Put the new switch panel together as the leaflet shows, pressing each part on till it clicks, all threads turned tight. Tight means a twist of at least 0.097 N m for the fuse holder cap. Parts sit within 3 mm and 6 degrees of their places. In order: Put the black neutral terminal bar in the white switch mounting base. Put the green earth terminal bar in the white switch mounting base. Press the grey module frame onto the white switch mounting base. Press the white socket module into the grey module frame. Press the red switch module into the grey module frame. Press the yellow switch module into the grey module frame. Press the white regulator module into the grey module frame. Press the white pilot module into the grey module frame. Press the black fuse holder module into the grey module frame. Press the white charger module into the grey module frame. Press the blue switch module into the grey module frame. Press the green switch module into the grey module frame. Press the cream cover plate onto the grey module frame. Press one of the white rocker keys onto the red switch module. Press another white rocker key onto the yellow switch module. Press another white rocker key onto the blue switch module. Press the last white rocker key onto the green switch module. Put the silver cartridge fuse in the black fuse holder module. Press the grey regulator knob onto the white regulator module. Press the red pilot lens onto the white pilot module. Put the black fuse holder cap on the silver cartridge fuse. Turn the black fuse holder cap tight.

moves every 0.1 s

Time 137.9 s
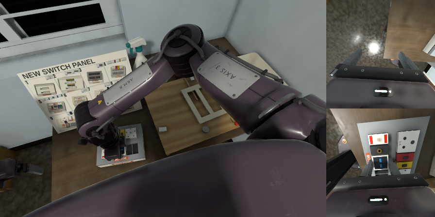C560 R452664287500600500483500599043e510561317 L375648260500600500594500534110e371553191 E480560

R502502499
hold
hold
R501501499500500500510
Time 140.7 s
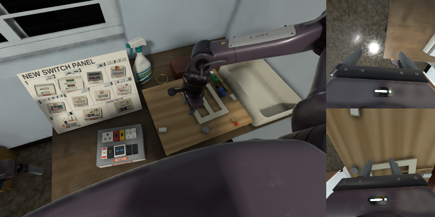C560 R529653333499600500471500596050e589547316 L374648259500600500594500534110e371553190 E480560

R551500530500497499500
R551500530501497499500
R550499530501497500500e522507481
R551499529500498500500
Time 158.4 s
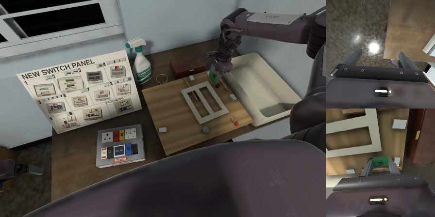C560 R561652377500600500466500594043e587550316 L374648259500600500594500534110e371553190 E480560

R460492462500502500500e508494494
R456497458499502500500e501496499
R455499457499502500500
R455500457500502500500
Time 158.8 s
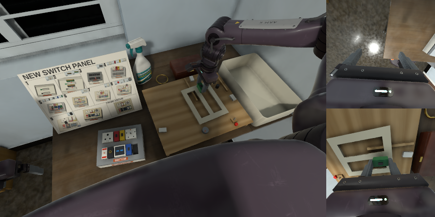C560 R541652359500600500469500595043e591549314 L374649259500600500594500534110e371553191 E480560

R456501456500503500500
R456499457500503501500e485501509 Le499501502
R456499457499503501500
R455499457499503500500
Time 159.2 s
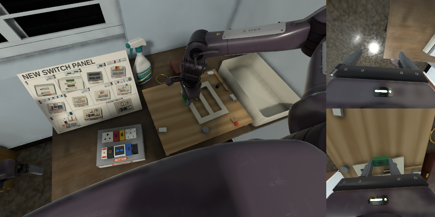C560 R521651340500600500473500596043e585549318 L374648259500600500594500534110e371553191 E480560

R455500457500503500500
R456500457500503500500e466505515
R456500457500503501500e459505514
R456500457500503500500e455507513
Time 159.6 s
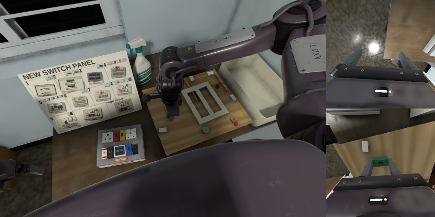C560 R501652321500600501478499597043e570552324 L374649259500600500594500534110e371553191 E480560

R456499457499503500500e451510510
R456499457e450509507
R456500457500502501500e445503503
R458500458500502501500e441496498
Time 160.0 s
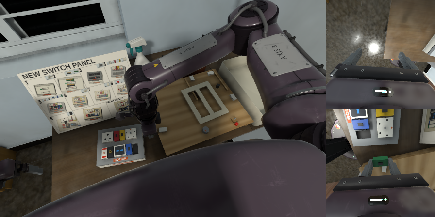C560 R481652302500600500481500598043e547555327 L375648259500600500594500534110e372553190 E480560

R461500462500502500500e445499494
R467502467
R478507477500501501500
R488511487
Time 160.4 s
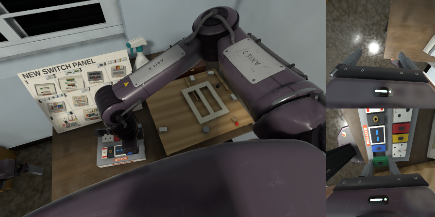C560 R469654290500600500483500599043e528556325 L375648259500600500594500534110e372553191 E480560

R496507495
hold
R501499499500500500500
hold
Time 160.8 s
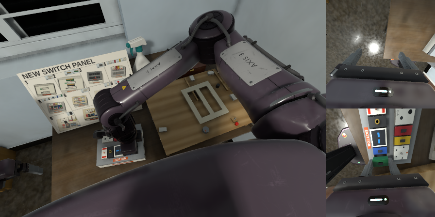C560 R467655289500600500483500599043e526558324 L375648259500600500594500534110e372553191 E480560

hold
R501501500
R501503500
R502506500
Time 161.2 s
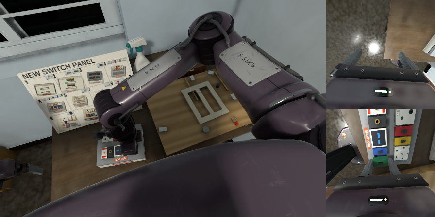C560 R467656289500600500483500599043e526558324 L375648259500600500594500534110e372553191 E480560

R502509500
R501510499
R500509499
R501507500
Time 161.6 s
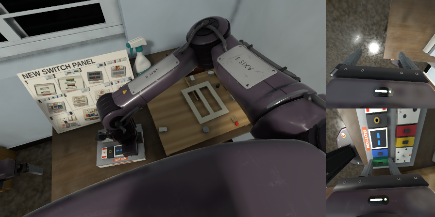C560 R467660289500600500483500599043e525561323 L375648259500600500594500534110e372553191 E480560

R502504501
R501502500
R500501498
hold
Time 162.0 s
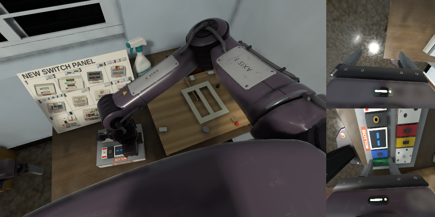C560 R467661289500600500483500599043e525562323 L375648259500600500594500534110e372553191 E480560

R502501498
R502502498
R501504499
R501507499
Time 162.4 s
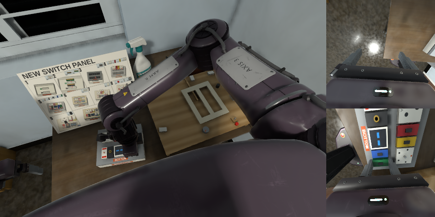C560 R467662289500600500483500599043e525562323 L375648259500600500594500534110e372553191 E480560

R501510499
R501512499
R501514500
R501511499
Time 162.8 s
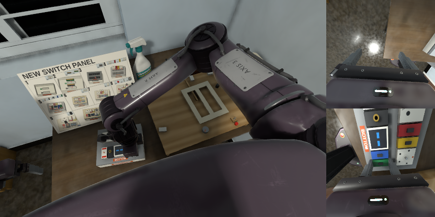C560 R467664290500600500483500599043e524563323 L374648260500600500594500534110e371553191 E480560

hold
R501506499
R501502499
R501501499
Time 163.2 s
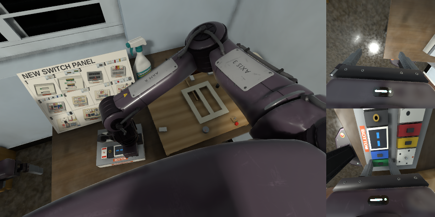C560 R467664289500600500483500599043e525563323 L375648259500600500594500534110e372553191 E480560

hold
hold
hold
R501500499500500500510
R501500499500500500507e498496500
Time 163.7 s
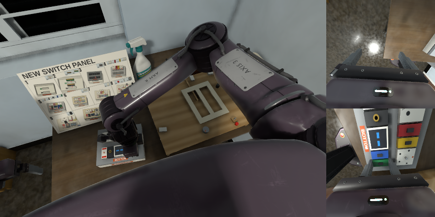C560 R467664289500600500483500599043e525563323 L375648259500600500594500534110e372553191 E480560

hold
hold
hold
hold
